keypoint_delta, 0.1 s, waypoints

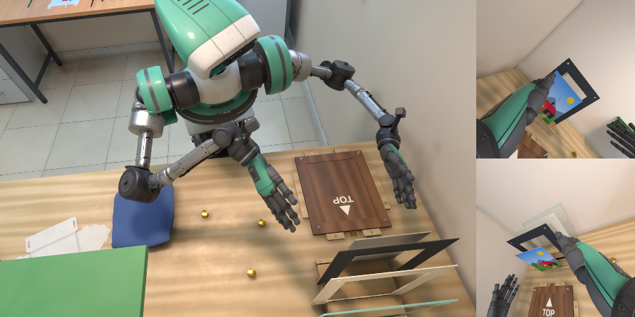R 113 640 353, 91 42 3, -6 19 -98, 28, tips 56 104 74, 26 141 101, 5 154 102, -18 145 98, -40 121 88. L 339 723 405, -80 2 -60, -60 -1 80, 28, tips 56 -104 74, 26 -141 101, 5 -154 102, -17 -145 98, -40 -121 88. Base. Camera 922, -5 82 57, 100 6 0

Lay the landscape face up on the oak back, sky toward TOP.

R566546547519466453500467447t501499501i501503496m500500500r500499500l500502497 L500499499498501504504501497t500501501i501497496m500501501r500500500l500498498 B500501500
